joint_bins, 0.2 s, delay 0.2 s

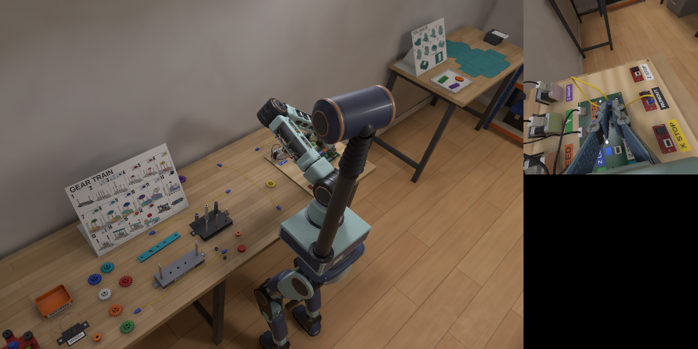R joints -4 70 -61 111 97 21 -25, 372 -468 64, 2 -60 -80, -100 -3 0, 8. Torso joints 394. Base. Camera -479 892 1384, 49 -51 -71, -65 -76 9

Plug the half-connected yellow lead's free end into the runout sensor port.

131 129 126 118 92 135 160 0 128 128 128 128
